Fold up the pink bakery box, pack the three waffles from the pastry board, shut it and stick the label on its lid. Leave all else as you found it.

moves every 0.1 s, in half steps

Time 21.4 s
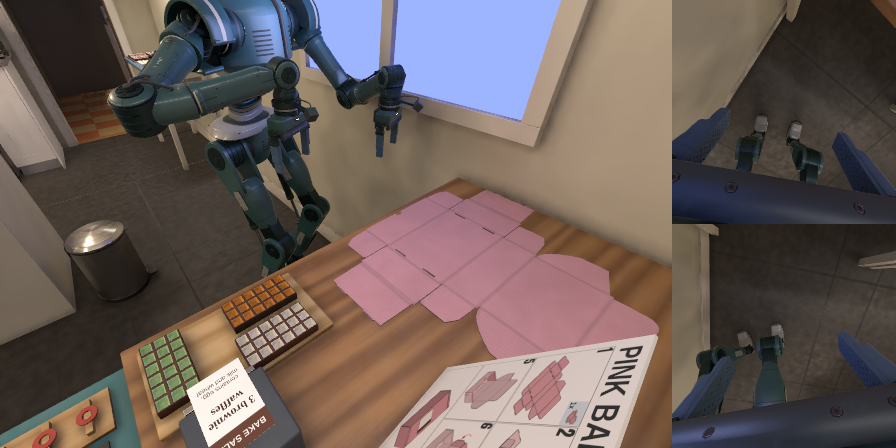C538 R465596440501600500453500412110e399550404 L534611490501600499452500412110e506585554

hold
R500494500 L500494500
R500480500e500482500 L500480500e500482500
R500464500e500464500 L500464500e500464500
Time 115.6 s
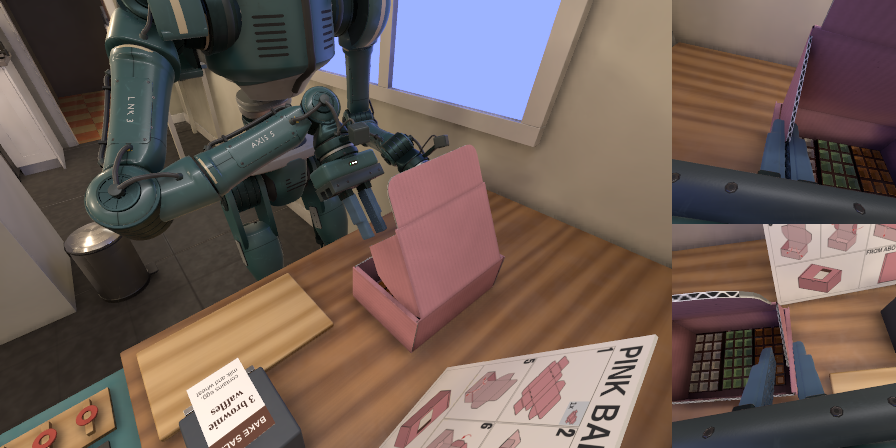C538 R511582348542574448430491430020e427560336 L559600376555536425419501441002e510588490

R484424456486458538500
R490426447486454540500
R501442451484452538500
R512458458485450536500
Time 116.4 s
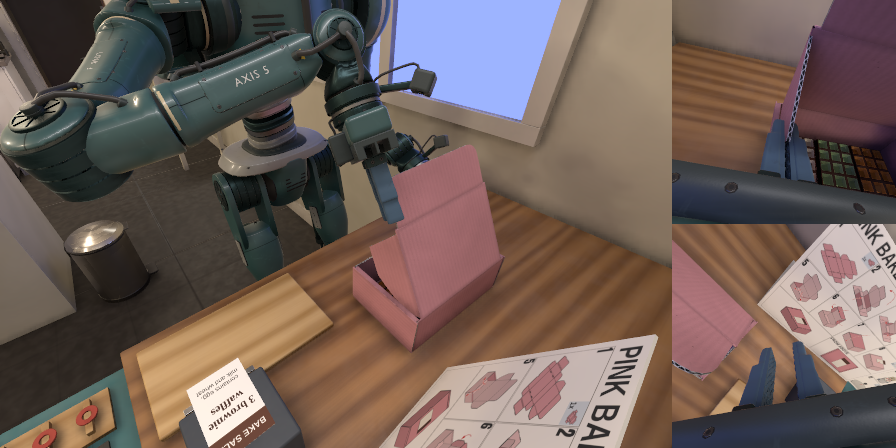C538 R515563330534584457510452413020e429535323 L559600376555536425419501441002e510588490

R548482493486448532540
R562484514486450528540
R572488537489458524538
R573494553492466519500e590476522
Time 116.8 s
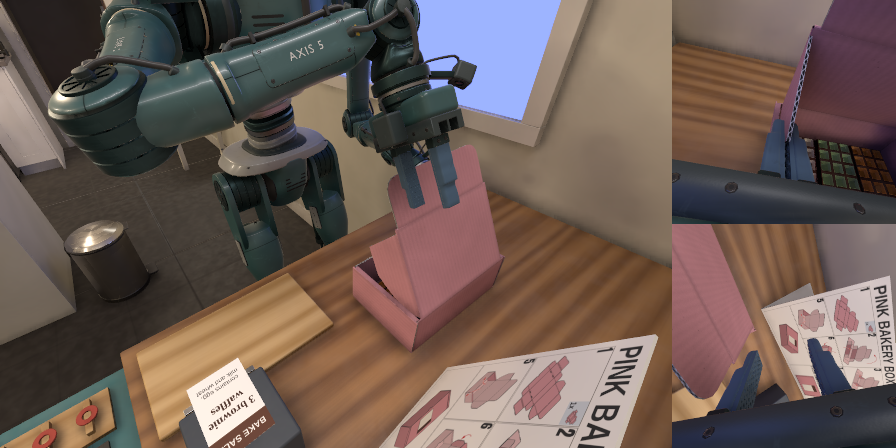C538 R529560335531587461549450428054e443529324 L559600376555536425419501441002e510588490

R570500567498480512500e588484529
R564504570503494505500e579496534
R538506546
R511502514
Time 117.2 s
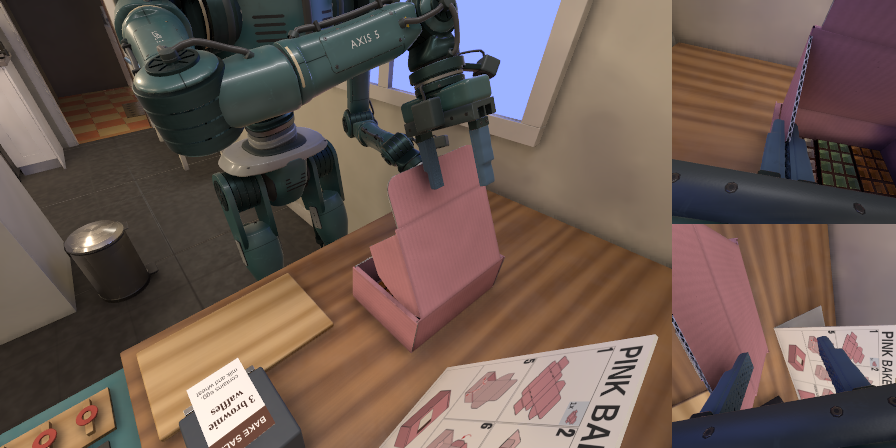C538 R540561347529588463555453431070e459527330 L559600376555536425419501441002e510588490

L500504500502498500500
hold
R500500500
R494502509504500503500
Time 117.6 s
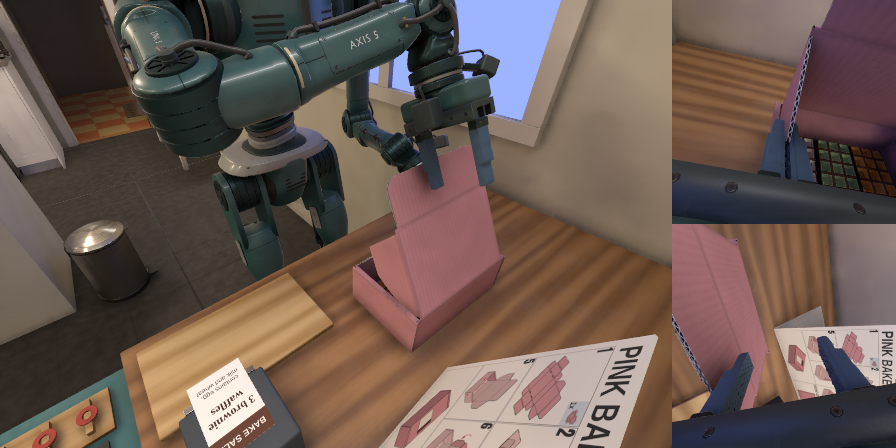C538 R539561347529588463555453431070e459527330 L559600376555536425419501441002e510589490

R478508528509500508500
R470520541514500511500
R470544539519500516500
R476566530525500519500
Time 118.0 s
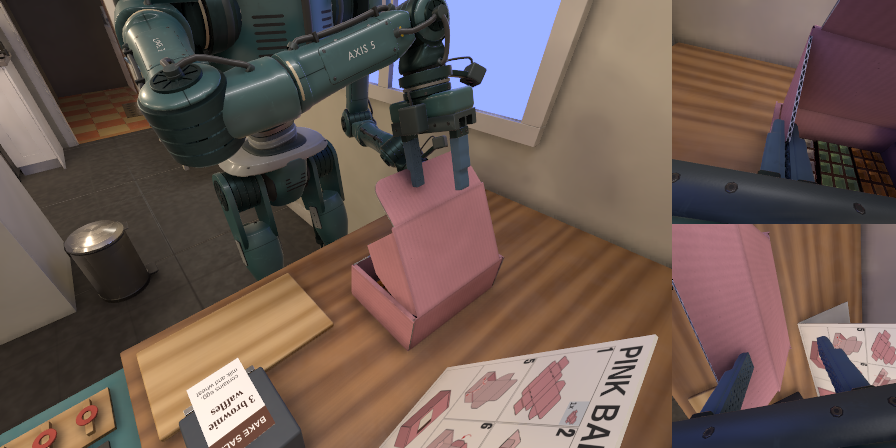C538 R534567354521594474558467426069e459530331 L559600376555535424419501441002e509588490

R487582516528500522500
R496582501528500524500 L504502499
R504572491526500521500
R507560487521500518485
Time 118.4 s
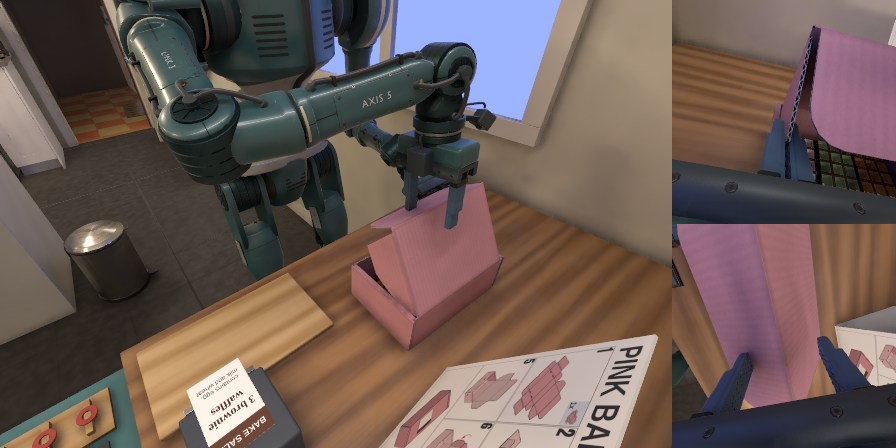C538 R534581354505600494561492422070e460537334 L559600376555535424419501442002e510588490

R507546487516500513500
R506532489509500508472 L504502499504498501520
R506518491
hold
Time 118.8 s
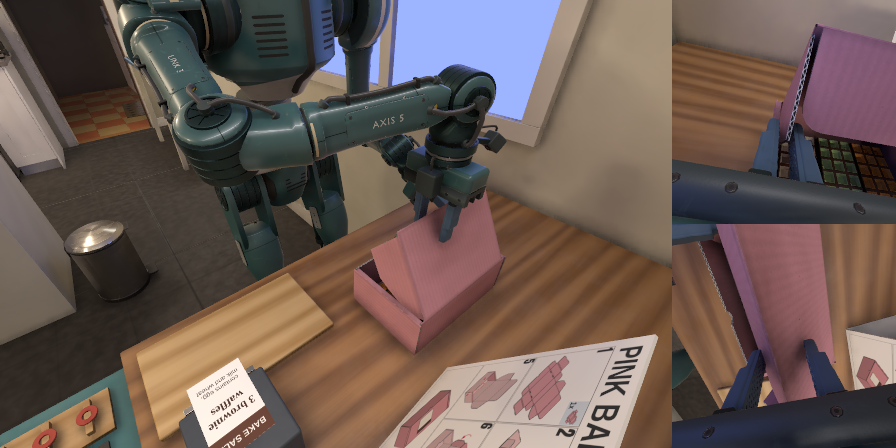C538 R535586353500600500562500421041e462539336 L560600376555537425419501441016e510588490

R500506498500500500500
hold
L500500500
R500506500498500498500 L491494513
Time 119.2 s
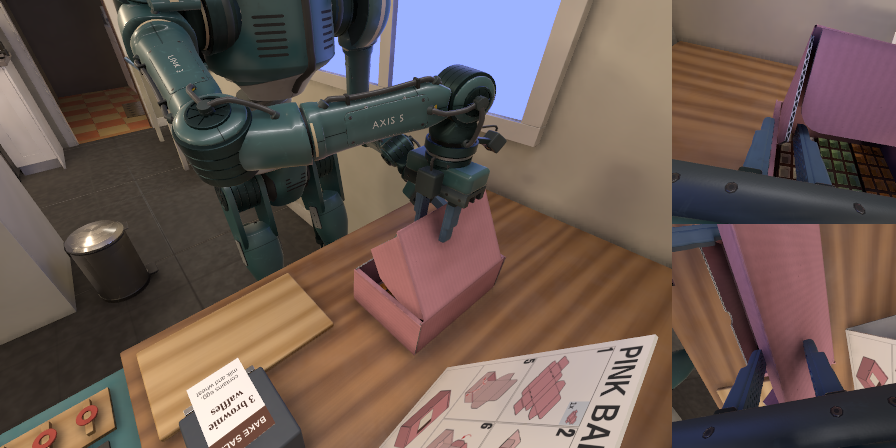C538 R535586353500600500562500421041e462539336 L559600377555537425419501441022e510589490

R498508502496500497500 L469480543
R493514507489500492500 L454470560e467480563
R487524514479500484500 L456472557
R482534519470500478500 L481476543506500503500
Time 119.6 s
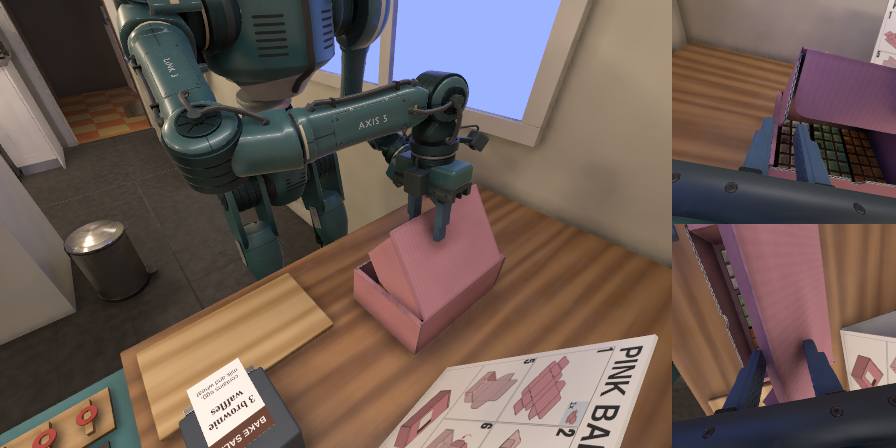C538 R533589355510599488561485422041e459541335 L551594388555538426419501441022e504585501

R482542521463500472500 L518476532516500513500
R482548521461498472500 L545480521528504522500
R484552517461498472500 L550492506546512527500
R487552516461500470500 L540502492557518530500
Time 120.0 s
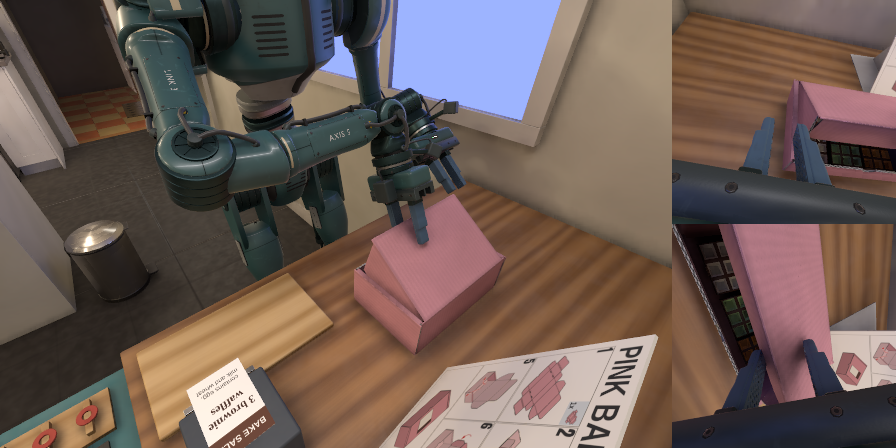C538 R529598360531587460554450432041e453547335 L559591392543564437416503446022e522585498

R490550510465500473500e495530515 L526508481562524528500
R490540508479498484500 L518512473560528526500
R490522510509500508500 L510516471556530525500
R487508512535500527507 L505514476546526523500
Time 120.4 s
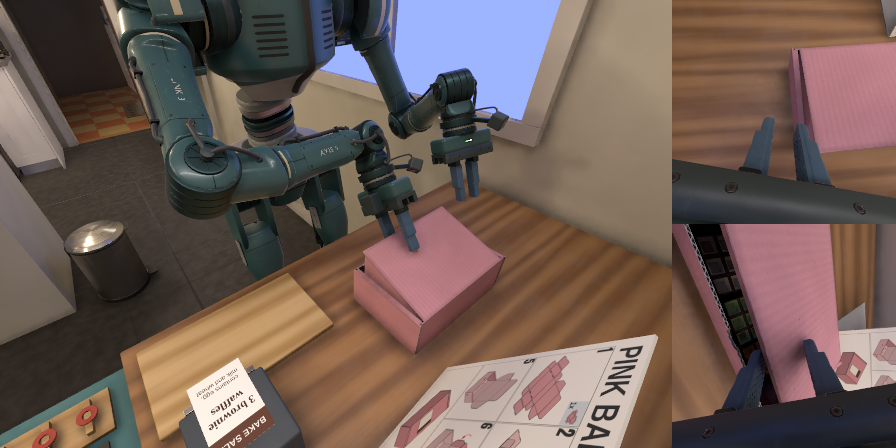C538 R527605362534583456551444434042e452552337 L563594386517592465406505467022e544582473

R487500514544500535500 L503506486524514513500
R489498514542500535510 L501500496
R489500516541500532500
R489502514535500527514
